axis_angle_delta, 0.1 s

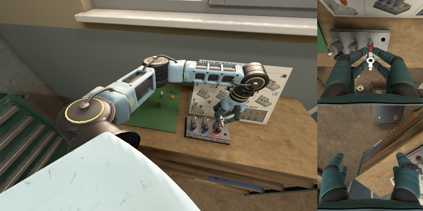R 376 -263 304, 0 0 -100, 0 100 0, 112, tips 19 -66 131, 19 66 131, -19 66 131, -19 -66 131. L 508 106 128, -1 0 -100, 65 -76 0, 6, tips 19 12 131, 19 -10 131, -19 -11 131, -19 13 131. Base. Head 51 50. Camera 102 59 565, 40 50 -77, 78 -63 0

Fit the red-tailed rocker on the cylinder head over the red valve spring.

right position: 0.0 0.0 0.0
left position: 0.0 0.1 -0.6; rotation: -0.35 -0.67 0.65 0.6; gripper: 0.0; thumb: 0.0 -0.4 -0.1; index: 0.0 0.7 -0.3; middle: 0.0 0.9 -0.3; ring: 0.0 -0.9 -0.4
base: 0.0 0.0 0.0
